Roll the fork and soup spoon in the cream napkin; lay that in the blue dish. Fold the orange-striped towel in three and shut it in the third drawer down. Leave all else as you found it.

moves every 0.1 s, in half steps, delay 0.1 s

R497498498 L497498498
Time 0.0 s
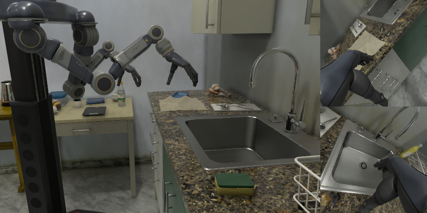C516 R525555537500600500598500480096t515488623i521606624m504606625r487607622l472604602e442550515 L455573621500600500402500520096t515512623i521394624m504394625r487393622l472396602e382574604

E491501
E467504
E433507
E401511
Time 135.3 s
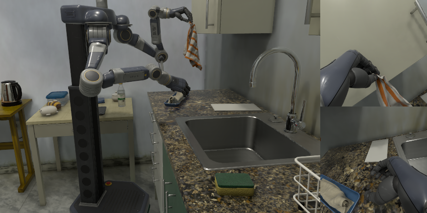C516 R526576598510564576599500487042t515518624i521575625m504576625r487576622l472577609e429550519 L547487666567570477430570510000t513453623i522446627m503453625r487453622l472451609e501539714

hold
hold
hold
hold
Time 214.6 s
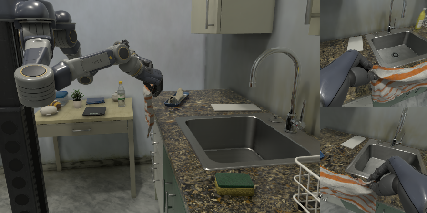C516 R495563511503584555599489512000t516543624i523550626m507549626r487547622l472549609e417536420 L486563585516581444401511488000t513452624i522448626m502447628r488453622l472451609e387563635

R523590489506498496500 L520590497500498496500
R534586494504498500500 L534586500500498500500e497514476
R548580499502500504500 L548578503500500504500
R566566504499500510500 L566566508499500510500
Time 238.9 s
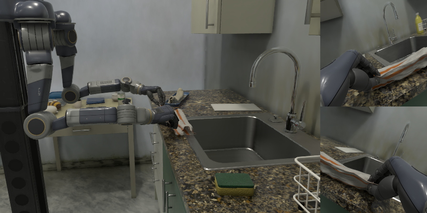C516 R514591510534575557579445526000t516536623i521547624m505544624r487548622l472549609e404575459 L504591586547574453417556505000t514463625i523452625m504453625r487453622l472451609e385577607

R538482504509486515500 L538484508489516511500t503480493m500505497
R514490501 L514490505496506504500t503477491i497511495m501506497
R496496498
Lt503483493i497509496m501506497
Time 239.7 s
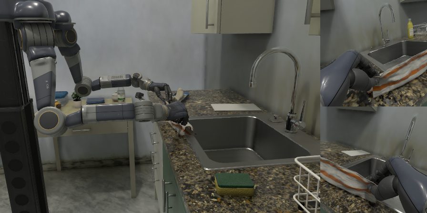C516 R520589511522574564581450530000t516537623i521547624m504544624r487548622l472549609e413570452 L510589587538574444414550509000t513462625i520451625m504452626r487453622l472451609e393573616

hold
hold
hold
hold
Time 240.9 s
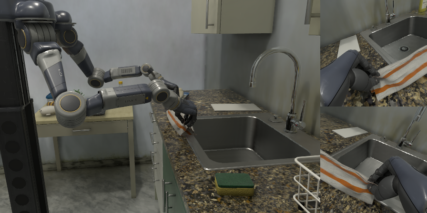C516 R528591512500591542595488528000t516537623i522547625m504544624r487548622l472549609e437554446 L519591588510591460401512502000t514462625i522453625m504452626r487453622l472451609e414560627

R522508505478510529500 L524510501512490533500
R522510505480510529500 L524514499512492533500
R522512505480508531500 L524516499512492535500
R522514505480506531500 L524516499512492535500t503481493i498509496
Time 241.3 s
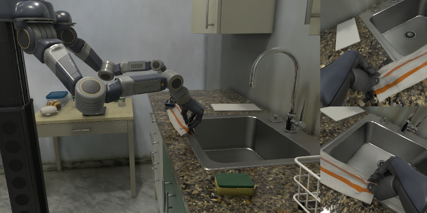C516 R533594513481594528597513521000t516537623i522547625m504544624r487548622l472549609e451544453 L524595588488594469401486496000t514462625i522453625m504452626r487453622l472451609e431549624

R520518505480506531500 L524518501510492535500
R516518505482506529500 L520518501510494531500t504478491i498511495m501507496
R508508504489504515500 L510510499507496518500t504475489i499513494m501508496
R500502500496502504500 Lt505476490i500512495
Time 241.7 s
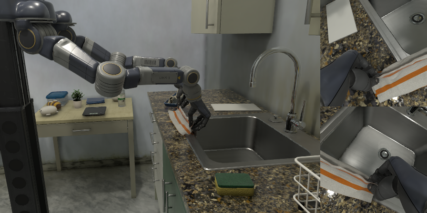C516 R537597514461591516592537513000t516537623i522547625m504544624r487548622l472549609e462535466 L529599589467591474408463489000t512462624i518453624m503452626r487453622l472451609e444537614

L494498502t505480492i501510496m501506497
R494496500 Lt504483494i499507497
hold
hold
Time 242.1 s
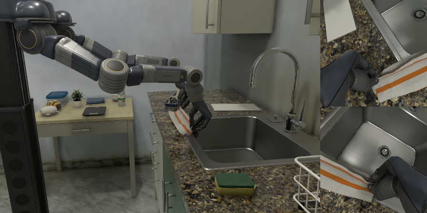C516 R536597513461591516592537512000t516537623i522547625m504544624r487548622l472549609e462535466 L528599589466591475408462488000t512461624i521455624m503452626r487453622l472451609e444538614

hold
L496498500
R494496500 L494496500
hold
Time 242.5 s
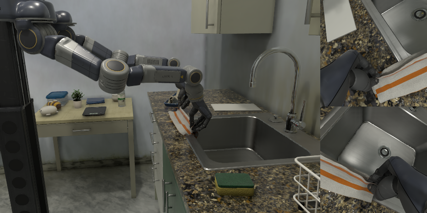C516 R537597514461591516592537512000t516537623i522547625m504544624r487548622l472549609e462535466 L529599589466591475408462488000t513461624i522455624m503452626r487453622l472451609e444538614

hold
L496498500
hold
hold
hold
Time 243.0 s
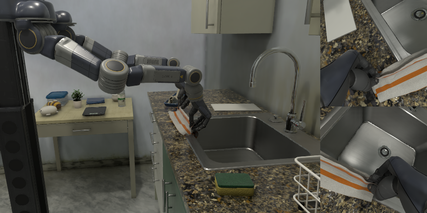C516 R536597513461591516592537512000t516537623i522547625m504544624r487548622l472549609e461535466 L528599589466591475408462488000t513461624i522455624m503452626r487453622l472451609e444538614

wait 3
Rt502524490i497484492m500495496r500501500l500501500 Lt504485494i499504498m501504497r500499500l500499500
Rt501512496i499498499m500505499r500508500l499506501 Lt503495498i499495501m501496499r500492501l498492501
Rt500497501i500512501m500513501r500513501l499513501 Lt502506500i500485502m501487500r500487501l499485501
Rt499489502i500517500m500519501r500513500l500515500 Lt503511500i500481502m500484499r500487500l500483500
Rt499486502i499516499m501516501r501507499 Lt503512500i499482500r501492499l501489499
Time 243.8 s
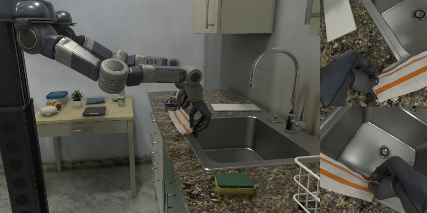C516 R536597513461591516592537512007t516535623i522558626m504557625r487559622l472561610e461535466 L528599589466591475408462488010t515466624i521443626m504440625r487441622l471437610e444538614

Rt499491501i499510499r500508499l501506499 Lt501507500i500490499m500493500r500492499l501494499
Rt500497500i500503500m500504500l500505500 Li500496500
Rr500504500l500503500
R497496490500500496500t500495500i500504500m500505500r500506500l500507500 L493494510502500498500t499505500i500495500m500495500r500494500l500494500
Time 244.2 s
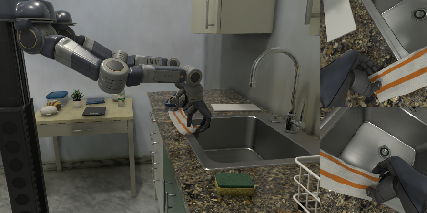C516 R536597513461591516592537512025t515527624i521567625m504566625r487567621l472568609e461535466 L528599589466591475408462488025t516473624i521433626m504434625r487433621l472431609e444538614

R500488466499500490500i500504500e492498467 L490488531505500490500
R495484450497500486500 L487482547507502484500
R483480449497500482500 L485476547507502482500i500499500
R458480465497498480500t501500500l500499500 L486474533509502485500t500504500i500496500m500495500r500496500l500496500e472508536
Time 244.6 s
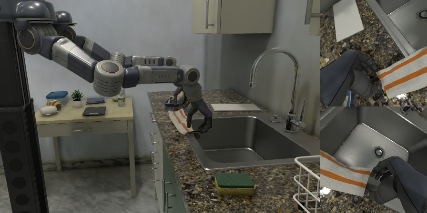C516 R536595504471595514595528512033t515522624i521571625m504571625r487572621l472574609e457537455 L527595597475595479405472488034t515478624i521429625m504429625r487428621l472426609e437542623

R424482491497498482500t500501500l500499500 L487476511509502487500r500496500e480504527
R403486512499500486500 L488472493509502487500m500497500
R397486520499500486500 L489472487511500489500
R394484522497498486500e438532464 L489474487511500489500
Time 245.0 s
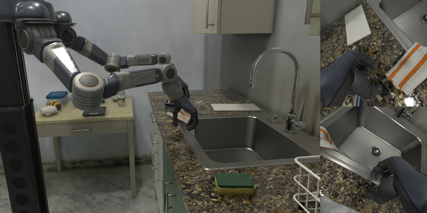C516 R518591505484598513598515511033t515523624i521571625m504571625r487572621l472573609e442545441 L525590598485598487402483487041t515481624i521425625m504425625r487424621l472422609e433543628

R394486522497498486500e440528470 L489474485509502489500
R397486520497498486500e439530478 L489472485509502489500
R397486520499498486500e439532484 L489472485511502489500
R397486520499500486500e441530488 L489472485511500489500
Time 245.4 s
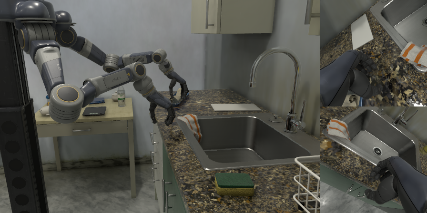C516 R496588509495599511599503512033t515523624i521571625m504571625r487572621l472573609e428552436 L524584595493600494401493487042t515481624i521425625m504425625r487424621l472422609e431544629

R395486520497500486500e442528492 L489472485511500489500
R415488517497498488500e456518497 L491478489509502491500
R457494509 L494490496
hold
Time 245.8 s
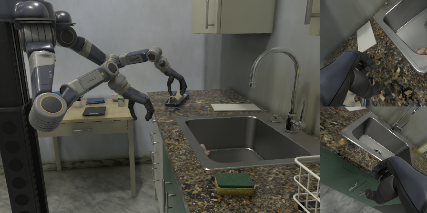C516 R479586512505599510599494512033t515523624i521571625m504571625r487572621l472573609e418557435 L522580593500600500401500487042t515481624i521425625m504425625r487424621l472422609e430544630

R500502500 L500500500
hold
R498498498500500500500
R496498500 L491500485500500504500
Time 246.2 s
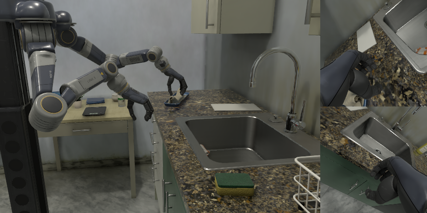C516 R480586512504599509599495513033t515523624i521571625m504571625r487572621l472573609e418557435 L523580593500600500401500488042t515481624i521425625m504425625r487424621l472422609e430544630

L483506455497498514500
R498500500 L478512429497498522500
L475514418497500524500
L473514416497500524500e541484454
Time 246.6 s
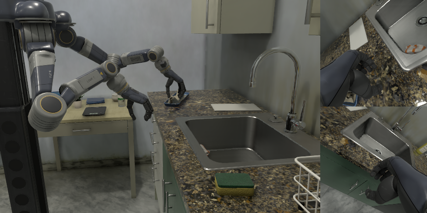C516 R480586512504599509599495513033t515523624i521571625m504571625r487572621l472573609e418557435 L518582580486599498402486487042t515481624i521425625m504425625r487424621l472422609e436543623

L473512416497500524500
L473512418497500524500
L473514420496500526500
L476512432497500522500
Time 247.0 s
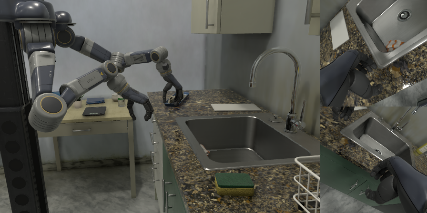C516 R480586512504599509599495513033t515523624i521571625m504571625r487572621l472573609e418557435 L512585562467594496406467487042t515481624i521425625m504425625r487424621l472422609e444540611

L486504463
L495500492500500502500
hold
hold
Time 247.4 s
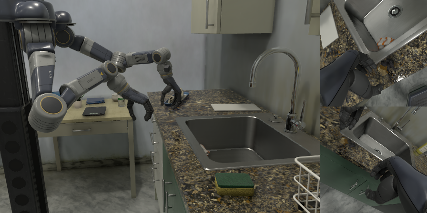C516 R480586512504599509599495513033t515523624i521571625m504571625r487572621l472573609e418557435 L510586557463593495408462488042t515481624i521425625m504425625r487424621l472422609e446539608

hold
hold
B504500500
B513498500
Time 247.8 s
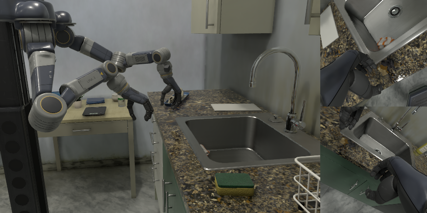C516 R480586512504599509599495513033t515523624i521571625m504571625r487572621l472573609e418557435 L510586557463593495408463488042t515481624i521425625m504425625r487424621l472422609e446539608

B524496500
B534495500
B542494500
B547493499
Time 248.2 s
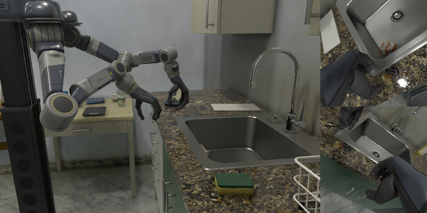C516 R494586512504599509599495512033t515523624i521571625m504571625r487572621l472573609e433557435 L524586557463593495408463488042t515481624i521425625m504425625r487424621l472422609e460539607

B549493499
B549493500
B547493500
B543493500
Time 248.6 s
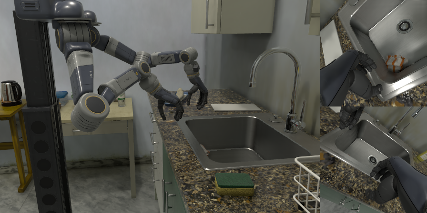C516 R516586511504599509599495512033t515523624i521571625m504571625r487572621l472573609e454557434 L546586556463593495408462488042t515481624i521425625m504425625r487424621l472422609e482539607

B536495499
B527496500
L494496502 B517497500
hold
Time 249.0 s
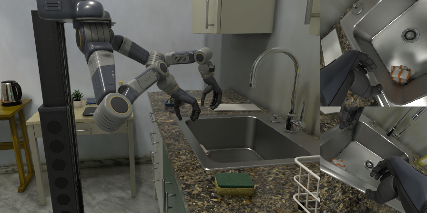C516 R529586511503600509599496512033t515523624i521571625m504571625r487572621l472573609e466557434 L560587556462593495408462488042t515481624i521425625m504425625r487424621l472422609e494539607

hold
hold
hold
hold
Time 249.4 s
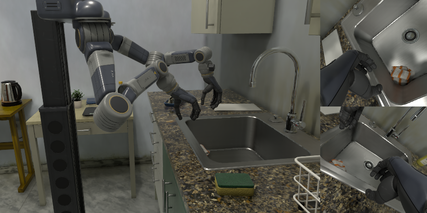C516 R528586511504599509599495512033t515523624i521571625m504571625r487572621l472573609e466557434 L558586556463593495408463488042t515481624i521425625m504425625r487424621l472422609e494539607

hold
hold
hold
hold
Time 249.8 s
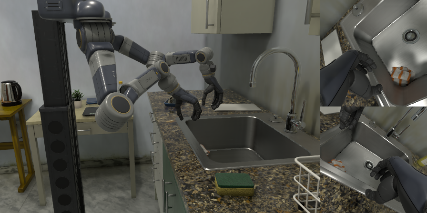C516 R529586511504599509599495512033t515523624i521571625m504571625r487572621l472573609e467557434 L559586555463593495408462488042t515481624i521425625m504425625r487424621l472422609e495539607

hold
R512498509501510510500 L476484539488498491500
R525498516503522520500 L454470573479494485500
R527498522505524524500 L443464591475492480500
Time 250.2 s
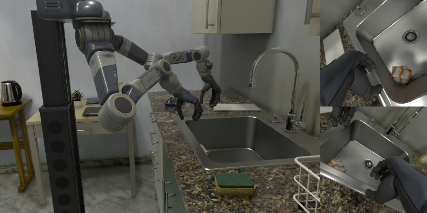C516 R531586512497599511600503504033t515523624i521571625m504571625r487572621l472573609e472558438 L555583562469594487406467489042t515481624i521425625m504425625r487424621l472422609e487545617

R527496522503524522500 L442464591473492480500e401552580
R525498518503526522500 L443464587473494482500
R525500516505526522500 L443464583475494482500
R525504516505526522500 L441460577475492482500
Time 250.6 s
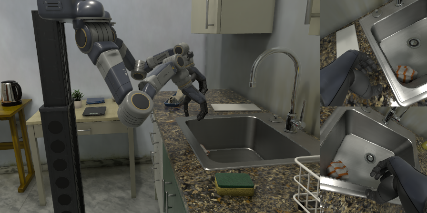C516 R537586517482597516597521486033t515523624i521571625m504571625r487572621l472573609e484558447 L543575581484593467403479489042t515481624i521425625m504425625r487424621l472422609e464556630

R527506520505524524500t500501500i500498500m500498500r500498500l500499500 L444458569475494482500
R534514532505524524500t501504500i500499500m500499500 L453460553471496484500e422532499
R543524545503526522500t500501500i500499500m500499500 L464464538469498486500
R545536553503526522500t500504499i500499500m500499500 L470464528469498488500
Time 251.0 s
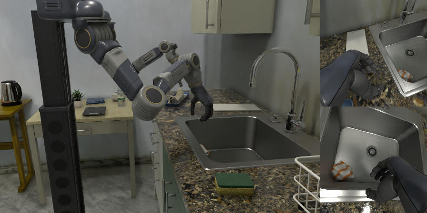C516 R544589524468592523587538469029t515526624i521570625m504570625r487570621l472572609e494555458 L534566592497585447401489488042t515481624i521425625m504425625r487424621l472422609e446565630

R543542553505526522500t500499500e544478563 L471462522467498488500
R543544551505526522500 L469460518467498488500
R541542551505526522500 L467458516467498488500
R539542552505526522500 L467458516467498486500
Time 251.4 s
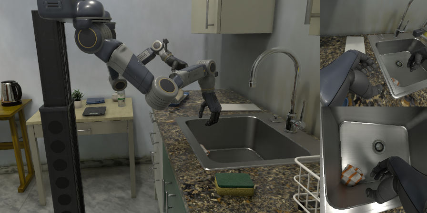C516 R553598536457584534571554455028t515525624i521569625m504569625r487570621l472572609e503550473 L528557596506569428401496488042t515481624i521425625m504425625r487424621l472422609e437570624

R537540548503524520500 L469462514471498488500
R522526527501514512500 L481476509482500493500
hold
L498498496498500500500
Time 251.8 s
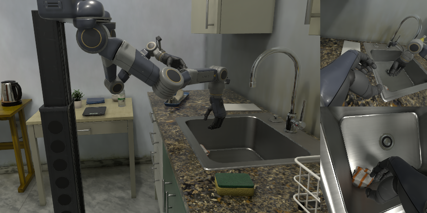C516 R559604544452578540559562449029t515525624i521569625m504569625r487570621l472572609e507545484 L524551599511557419401501487042t515481624i521425625m504425625r487424621l472422609e434572620

hold
hold
hold
L498500498
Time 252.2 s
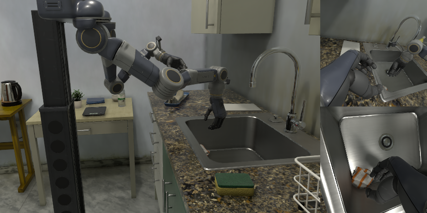C516 R558604543453579540560562449029t515525624i521569625m504569625r487570621l472572609e507546484 L524551598511557419401500487042t515481624i521425625m504425625r487424621l472422609e434572620

R498498496 L498500496
hold
hold
hold
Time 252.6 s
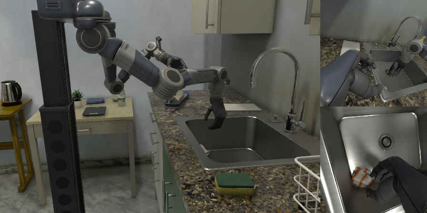C516 R558604543453579540560562449029t515525624i521569625m504569625r487570621l472572609e507546483 L524551598511557419401500487042t515481624i521425625m504425625r487424621l472422609e434572620

hold
R498504498 L498502500
R498514498e502514500 L498514498e500512508
R498528498e502530500 L498530498e501530510
R498542498e502542500 L498542498e502542504
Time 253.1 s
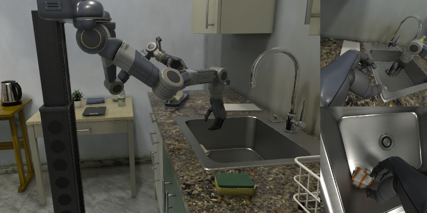C516 R558606543453579540560562449029t515525624i521569625m504569625r487570621l472572609e507549483 L524554598511557419401500487042t515481624i521425625m504425625r487424621l472422609e434576621

R498550500e500544504 L498550498e500546496
R498552500e498544504 L498552498e500546494
R498546498e500542502 L498546498e500542498
R498540498e500540502 L496540498e502540502
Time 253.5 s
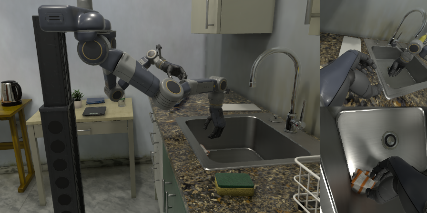C516 R558617543453579540560562449029t515525624i521569625m504569625r487570621l472572609e507559484 L524565598511557419401500487042t515481624i521425625m504425625r487424621l472422609e433586619

R498538498e500540502 L496540498e502540504
R498538500e500540502 L498538498e504540504
R498532498e502538500 L498532500e506538508
R498520498e502532498 L498522500e507530512
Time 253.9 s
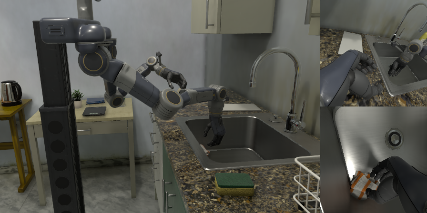C516 R558626543453579540560562449029t515525624i521569625m504569625r487570621l472572609e507568483 L524574598511557419401500487042t515481624i521425625m504425625r487424621l472422609e434595620

R498508498e502514500
hold
hold
hold
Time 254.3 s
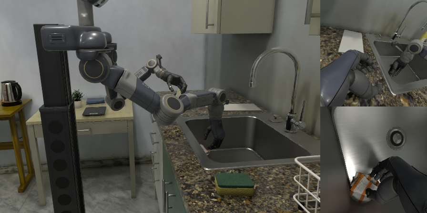C516 R559628543453579540560562449029t515525624i521569625m504569625r487570621l472572609e507570483 L524576598511557419401500487042t515481624i521425625m504425625r487424621l472422609e434597621

hold
R494514504
R490528507
R486532507502502498500
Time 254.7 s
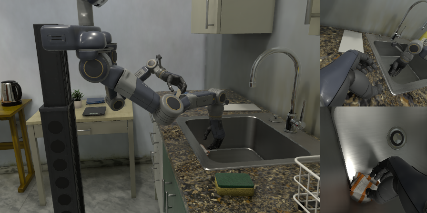C516 R558630544453579540560562449029t515525624i521569625m504569625r487570621l472572609e507571484 L524576598511557419401500487042t515481624i521425625m504425625r487424621l472422609e434597621

R488530505
R492528504
R496524502
R498520500
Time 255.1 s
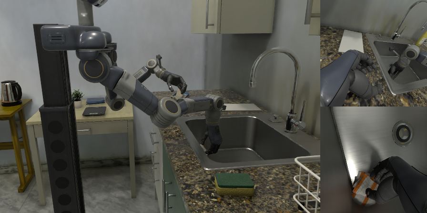C516 R556637545454579541560562449029t515525624i521569625m504569625r487570621l472572609e505574485 L524576598511557419401500487042t515481624i521425625m504425625r487424621l472422609e434597621

R496518500
R492510502
R490502505
R489498509m500501500
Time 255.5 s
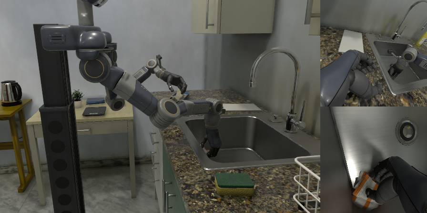C516 R555640546454579541560562449029t515525624i521569625m504569625r487570621l472572609e504575485 L524576598511557419401500487042t515481624i521425625m504425625r487424621l472422609e434597621

R487498511
R487498509
R487498509
hold
